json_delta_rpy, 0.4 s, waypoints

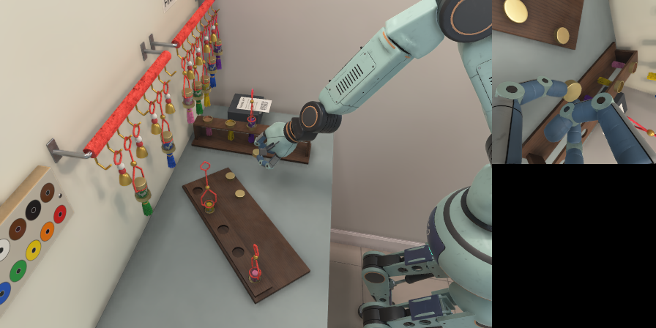R 557 -70 886, 62 -22 -75, 33 -80 51, 26, tips 0 -18 136, -18 -11 95, -20 12 149. Base. Camera 418 679 1564, 16 -70 -69, -97 -23 0

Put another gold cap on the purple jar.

{"arm": {"position": {"x": -1.0, "y": -111.1, "z": 34.0}, "rotation": {"roll": -0.6, "pitch": -7.3, "yaw": 0.6}, "grip": 0.15, "thumb": {"thumb_x": 0.0, "thumb_y": 1.8, "thumb_z": -1.0}, "index": {"index_x": 0.0, "index_y": -0.1, "index_z": -0.2}, "middle": {"middle_x": 2.1, "middle_y": -2.9, "middle_z": -0.7}}}
